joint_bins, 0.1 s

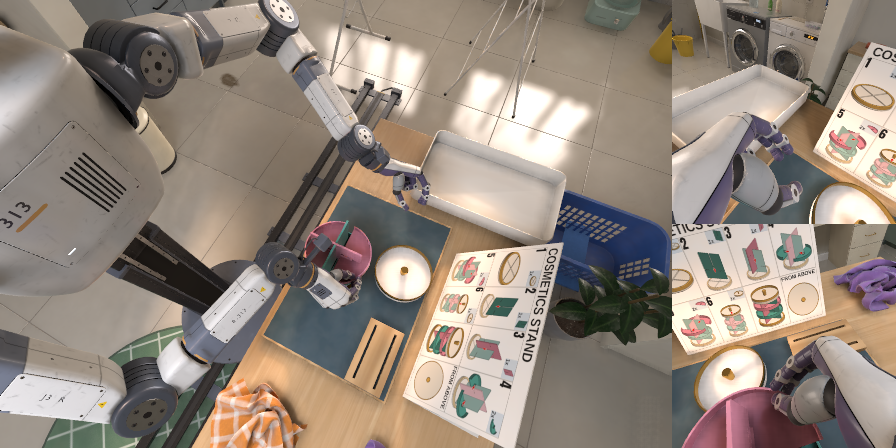R joints 32 1 -75 88 -9 -73 129, 485 170 147, 23 62 -75, 83 -52 -18, 0, tips 14 39 124, 23 53 125, 6 54 125, -10 43 56, -22 41 51. L joints 8 70 -42 98 -7 -27 144, 543 423 163, 54 -46 -71, -65 -76 0, 32, tips 15 -23 124, 24 -70 125, 6 -70 125, -10 -41 66, -21 -39 59. Torso joints 876. Camera 550 -33 922, -20 37 -91, 90 44 -1

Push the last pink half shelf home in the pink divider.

127 128 128 129 127 127 128 0 128 128 128 128 128 128 128 128 128 128 128 128 128 128 128 128 128 128 128 128 128 128 86 128 128 128 128 128 128 128 128 128 128 128 128 128 128 128 128
